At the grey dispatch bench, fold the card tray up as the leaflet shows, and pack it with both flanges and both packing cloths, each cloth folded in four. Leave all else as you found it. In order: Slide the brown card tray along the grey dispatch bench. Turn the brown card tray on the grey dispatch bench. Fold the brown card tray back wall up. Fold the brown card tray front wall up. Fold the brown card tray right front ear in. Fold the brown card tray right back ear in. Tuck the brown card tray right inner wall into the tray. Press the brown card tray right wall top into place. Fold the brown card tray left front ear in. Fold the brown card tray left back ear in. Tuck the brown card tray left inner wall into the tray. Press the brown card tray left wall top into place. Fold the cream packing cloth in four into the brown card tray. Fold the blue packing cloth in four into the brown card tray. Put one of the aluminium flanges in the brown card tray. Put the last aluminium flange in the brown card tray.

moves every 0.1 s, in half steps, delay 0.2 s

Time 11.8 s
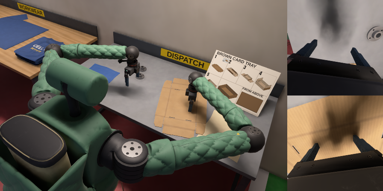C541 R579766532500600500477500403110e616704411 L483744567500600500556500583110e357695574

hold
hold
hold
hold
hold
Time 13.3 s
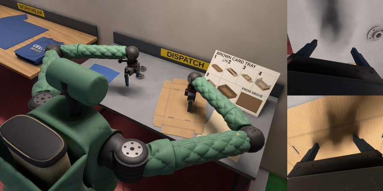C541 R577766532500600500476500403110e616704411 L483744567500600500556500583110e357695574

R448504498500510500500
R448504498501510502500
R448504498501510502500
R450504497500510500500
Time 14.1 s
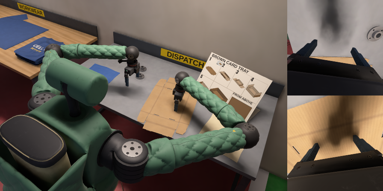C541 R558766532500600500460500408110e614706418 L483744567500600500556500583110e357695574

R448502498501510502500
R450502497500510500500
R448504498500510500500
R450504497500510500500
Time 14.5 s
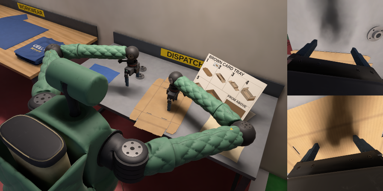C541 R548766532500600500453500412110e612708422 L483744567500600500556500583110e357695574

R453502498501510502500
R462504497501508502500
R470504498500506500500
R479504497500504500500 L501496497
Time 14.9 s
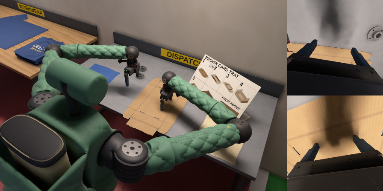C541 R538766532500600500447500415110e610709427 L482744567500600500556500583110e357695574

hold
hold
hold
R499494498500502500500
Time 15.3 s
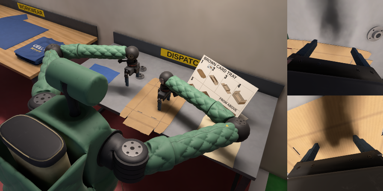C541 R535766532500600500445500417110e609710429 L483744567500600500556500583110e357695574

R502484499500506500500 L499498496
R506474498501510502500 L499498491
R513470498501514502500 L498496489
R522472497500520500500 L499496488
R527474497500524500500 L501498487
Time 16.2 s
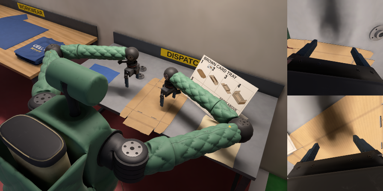C541 R542758532500600500426500433110e611707426 L482744564500600500556500583110e357695574

R535488498502530499500 L504500485
R531492499500528500500 L506500484
R526498499500528500500 L506500484500498500500
R524498501500528500500 L507500481
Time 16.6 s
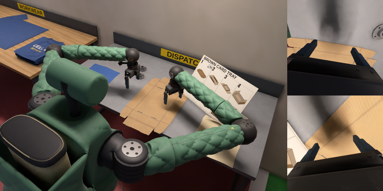C541 R550756532500600500413500451110e613705422 L483745561500600500556500583110e358696575

R524498501500526500500 L508502480
R524498501500526500500 L508502480
R522498500502526499500 L508502480
R522498500502528499500 L510502479
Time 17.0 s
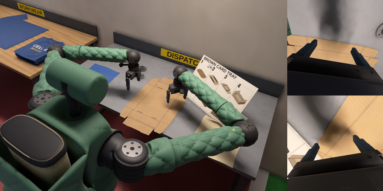C541 R555756532500600500405500469110e613705420 L485746558500600500555500584110e360696575

R522498500503528501500 L510502479
R520498501501526502500 L510502479500498500500
R521496503500526500500e499498503 L512502478
R521496503502526499500 L513502477
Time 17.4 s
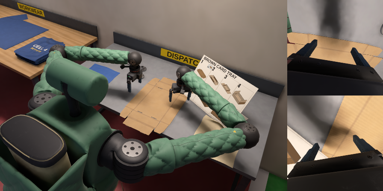C541 R560756533500600501401500490110e614706418 L487746554500600500555500584110e363697575

R519496504502528499500 L516502473
R518500502503528501500 L519504471e534504504
R518498502503526501500 L527504465500498500500e542500506
R519498504502526499500 L533506456e554508505
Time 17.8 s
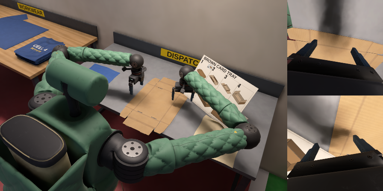C541 R565756534500600502400500510110e614705417 L490748549500600500554500584110e367698576

R519500504500526500500 L540508449500498500500e561516505
R519496507502528499500 L548508446500496500500e574512503
R518498505502528499500 L553510443
R516498506502526499500 L557510441500498500500
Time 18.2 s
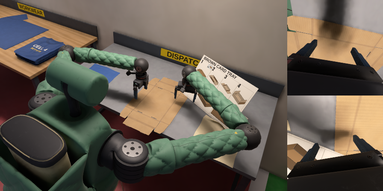C541 R569756535501600503404500529110e615706416 L498750540500600500553500585110e377698577

R517498508502526499500 L556510443500498500500
R517500508500526500500 L555512446
R517500511500528500500 L554512452501498497500
R515504512502528499500 L552514456e568514491
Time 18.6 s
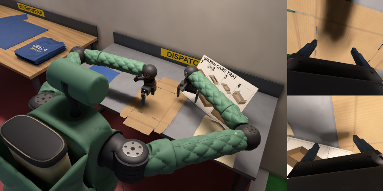C541 R573756537502600503412500548110e615706416 L511752528499600500551500586110e393700577

R515508512502526499500 L547516462e561512491
R515510512502526499500 L544516466500500500500
R515512512502526499500 L542520469
R516510513502528499500 L540520471
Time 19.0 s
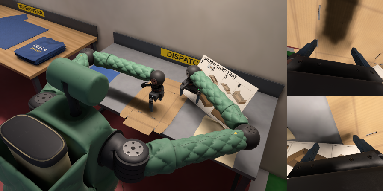C541 R577758539503600503424500564110e614707417 L522756519500600501550499586110e408702575

R514512514501526497500 L537524473
R512512514501522497500e491506523 L532520476
R509508511500518500500 L524516482
R506504506500514500500 L516510487
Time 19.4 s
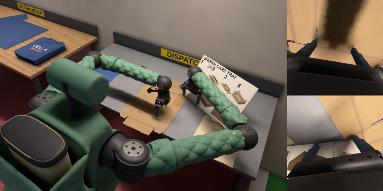C541 R581762542504600503438500578110e613709418 L531761513500600500550500586110e419705573

R502502503 L509506492
R501498502502502499500
hold
R497496499
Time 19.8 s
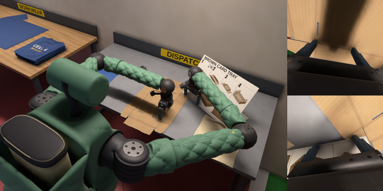C541 R583763544504600503444500583110e613709420 L534764510500600500550500586110e424707571

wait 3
R497496499
hold
hold
L497500499
L497502499
L497504499
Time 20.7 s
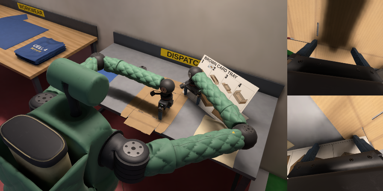C541 R583763544505600503444500583110e613709420 L534764510500600500550500586110e424707571

L497506499
L497508499
L497508499
L497506499
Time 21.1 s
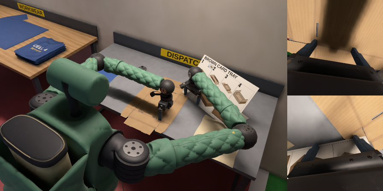C541 R582763544505600503444500583110e613709420 L534766510500600500550500586110e424708571

L497508499
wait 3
L497512499
L497516499
hold
hold
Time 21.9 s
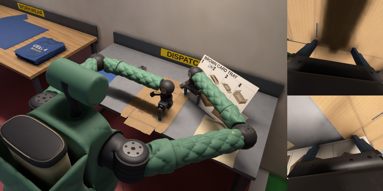C541 R582763544505600503445500583110e613709420 L534766510500600500550500586110e424709571

hold
R504498502
R508496504
R512498507
R513502508
R516504509
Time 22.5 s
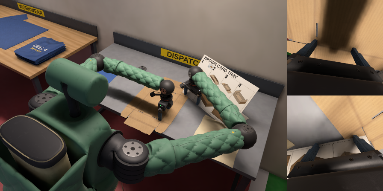C541 R583762544505600503445500584110e613709420 L534766510500600500550500586110e424709571

R498500501500500500500 L498500501500500500500
hold
hold
hold
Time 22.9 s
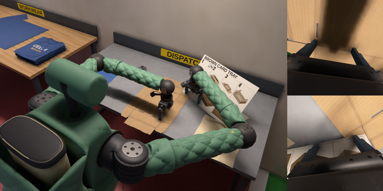C541 R584762544503600502445500584110e613709421 L535766511500600500550500586110e424709571

hold
hold
hold
L496504498
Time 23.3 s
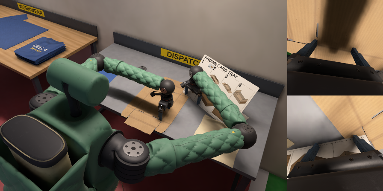C541 R584762544504600502445500584110e613709420 L535766511500600500550500586110e424709571

L497510499
L497516499
L497522499
L497526499
L497530499
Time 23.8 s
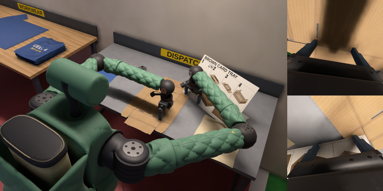C541 R583762544504600502445500584110e613709420 L535766511500600500550500586110e424709571

L496532498
L496534498
hold
R499496498
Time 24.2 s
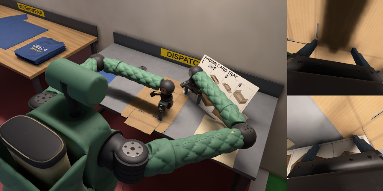C541 R583762544504600502445500584110e613709421 L535766511500600500550500586110e424710571

hold
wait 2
R494498506
R492498510
R487498513
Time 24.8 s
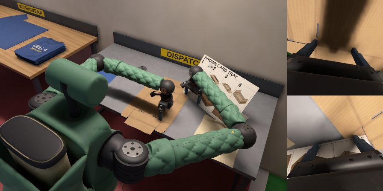C541 R583762544504600502445500584110e613710421 L535766511500600500550500586110e424710571

R487498516
R483498518502500499500
R485498517
R487498513
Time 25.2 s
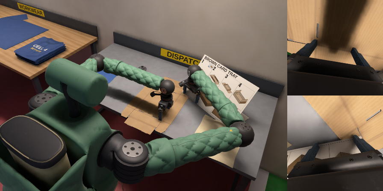C541 R581762547504600502445500584110e611710424 L535766511500600500550500586110e424710571

R491498511
hold
hold
hold
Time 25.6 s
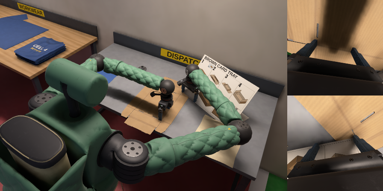C541 R579763550504600503445500584110e610710427 L535766511500600500550500586110e424710571

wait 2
R502498503
R506498508
R509498511
R511500509
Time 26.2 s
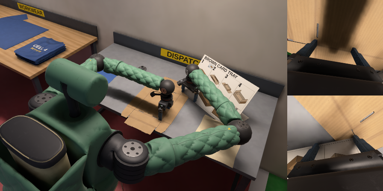C541 R579763550504600503445500584110e610710427 L535766511500600500550500586110e424710571

R513504508
R513508508
R513508508 L496536498
R516510509502502496500
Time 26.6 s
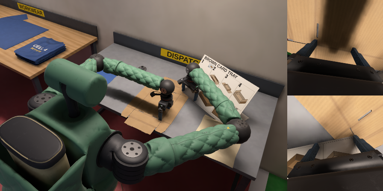C541 R579761552504600502445500584110e609710428 L535766511500600500550500586110e424710571

hold
R517512508
R518514509
hold
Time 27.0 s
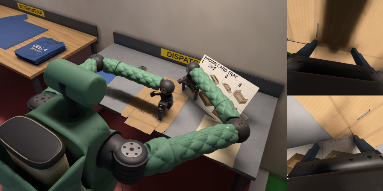C541 R579761552503600502445500584110e609710429 L535766511500600500550500586110e424710571

R519514507502500496500
R521514506
hold
hold
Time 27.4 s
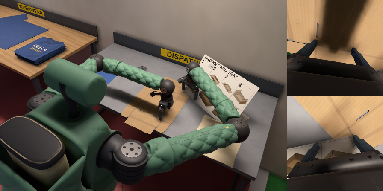C541 R580761553503600502445500584110e609710430 L535766511501600500551500586110e424710571

R520516508
hold
hold
hold
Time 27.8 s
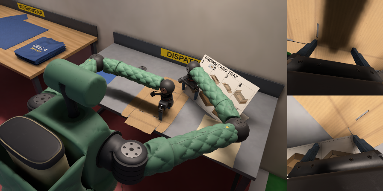C541 R580760553502600502445500584110e609710430 L535766511501600500551500586110e424710571

hold
R514514500
R507512496504500492500
R500504493506500491500
R496492493
R496480493504500495500
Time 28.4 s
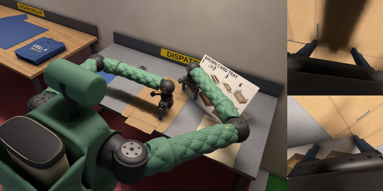C541 R580761553504600502445500584110e609710429 L535766511501600500551500586110e424710571

R498468497 L494534494
R504460499 L494532494
R509454503
R515446504
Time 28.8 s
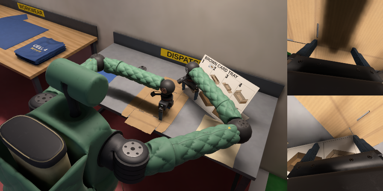C541 R580758552507600504445500584110e610709428 L535766511500600500551500586110e424710571

R522438507e498472511 L492534496
R529432507e497466514
R534426511e496468515
R542416515e493466519
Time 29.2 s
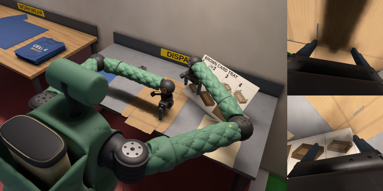C541 R583747553507600505445500584110e610703428 L535766511500600500551500586110e424710571

R546412518e489464527
R552408520e488458529
R551412522
R546430518
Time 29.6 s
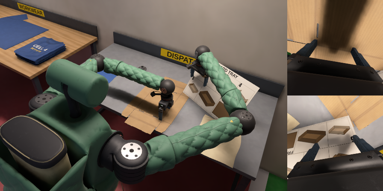C541 R593730556507600504445500584110e610695430 L535766511500600500551500586110e424710571

R536440514 L492536496
R517470508
hold
hold
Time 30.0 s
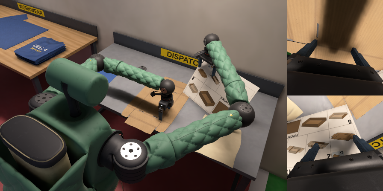C541 R603715560506600504445500584110e608687434 L535766511500600500551500586110e424710571

hold
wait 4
R497500499
hold
hold
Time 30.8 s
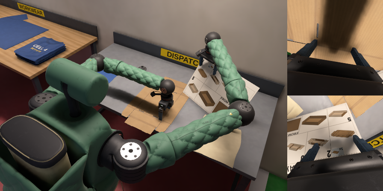C541 R603714560507600505445500584110e608686434 L535766511500600500551500586110e424710571

hold
R498496501
R502496503
R503498505
R505498504
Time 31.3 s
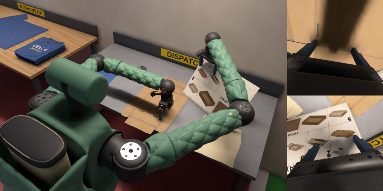C541 R604714560507600505445500584110e608687434 L535766511500600500551500586110e424710571

R505498504
R505498504
R503498505
R506498506
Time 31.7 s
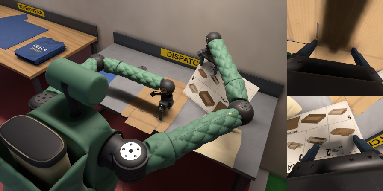C541 R605714561507600505445500584110e607686435 L535766511500600500551500586110e424710571

R505496504
R496500498
hold
hold
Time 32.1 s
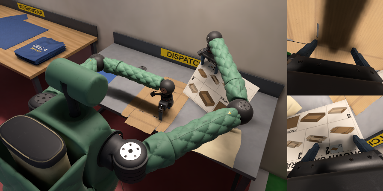C541 R606713562507600505445500584110e607686436 L535766511501600500551500586110e424710571

hold
hold
hold
hold
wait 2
